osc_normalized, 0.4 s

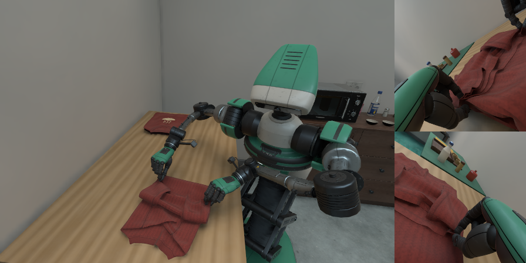R 457 -330 853, 33 9 -94, 91 23 34, 0, tips 16 40 123, 17 54 124, 6 45 63, -10 43 56, -22 41 51. L 414 -93 840, 47 -17 -87, -81 30 -50, 1, tips 16 -35 123, 17 -59 124, 6 -43 69, -10 -40 61, -21 -40 55. Base. Camera 939 264 1434, -70 -58 -42, -66 75 4

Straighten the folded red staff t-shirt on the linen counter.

[0.000, 0.000, 0.000, 0.000, 0.000, 0.000, 1.00, 0.000, 0.000, 0.000, 0.000, 0.000, 0.000, 0.000, 0.000, 0.000, 0.000, 0.000, 0.000, 0.000, 0.000, 0.000, -0.006, 0.001, -0.005, 0.002, 0.014, 0.000, 0.90, -0.001, 0.018, 0.007, -0.001, -0.017, 0.006, 0.001, -0.004, -0.002, 0.001, -0.005, 0.010, -0.004, 0.000, 0.004, 0.000, 0.000, 0.000]
